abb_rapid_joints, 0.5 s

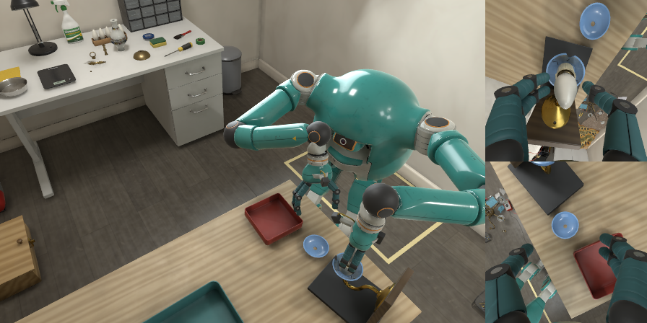R joints 99 38 -46 122 70 -100 140, 444 34 147, 31 30 -90, 71 -71 0, 103, tips 0 -60 145, 12 58 146, -12 60 146. L joints 120 65 -71 89 -78 99 -125, 555 193 184, 0 1 -100, -100 -4 0, 50, tips 0 34 146, 12 -33 147, -12 -33 147. Torso joints 372. Base. Camera 1078 207 968, -57 -41 -71, -59 80 1
T_ROB_R: MoveAbsJ [99.0,38.1,-46.1,121.9,69.6,-99.9,140.4], vmax, fine, tool0;
T_ROB_R: g_MoveTo 102.5;
T_ROB_R: Set_thumb [0.0,-60.4,145.2];
T_ROB_R: Set_index [11.5,58.5,146.5];
T_ROB_R: Set_middle [-11.5,59.9,146.1];
T_ROB_L: MoveAbsJ [119.7,64.8,-71.4,89.0,-78.1,99.4,-125.4], vmax, fine, tool0;
T_ROB_L: g_MoveTo 49.6;
T_ROB_L: Set_thumb [0.0,33.9,145.7];
T_ROB_L: Set_index [11.5,-32.8,146.8];
T_ROB_L: Set_middle [-11.5,-32.8,146.8];
Set_torso [372.1];
Set_base [0.0,0.0,0.0];

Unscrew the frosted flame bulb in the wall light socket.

T_ROB_R: MoveAbsJ [99.4,38.5,-46.3,122.1,70.3,-99.7,140.7], vmax, fine, tool0;
T_ROB_R: g_MoveTo 102.9;
T_ROB_R: Set_thumb [0.0,-60.6,145.2];
T_ROB_R: Set_index [11.5,58.9,146.4];
T_ROB_R: Set_middle [-11.5,59.5,146.1];
T_ROB_L: MoveAbsJ [119.6,64.8,-71.5,89.0,-78.1,99.3,-125.4], vmax, fine, tool0;
T_ROB_L: g_MoveTo 40.5;
T_ROB_L: Set_thumb [0.0,28.9,145.7];
T_ROB_L: Set_index [11.5,-27.8,146.8];
T_ROB_L: Set_middle [-11.5,-27.8,146.8];
Set_torso [373.2];
Set_base [-0.1,-0.1,0.0];
